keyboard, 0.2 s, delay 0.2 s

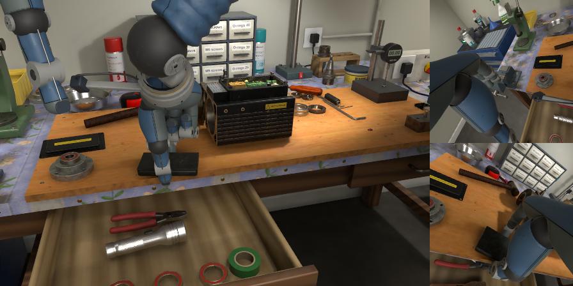R -103 368 646, 0 100 6, 1 -6 100, 47, tips 26 26 198, 26 125 199, 11 72 101, -19 69 89. L -260 130 422, 0 100 0, 86 0 -51, 154, tips 26 17 196, 37 -167 198, 7 -168 200, -22 -169 194. Camera 1207, 0 45 89, 100 1 0

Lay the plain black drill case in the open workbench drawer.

R> r21 e4 x17 thumb 1 16 -3 index 2 -15 -3 middle 0 -1 1
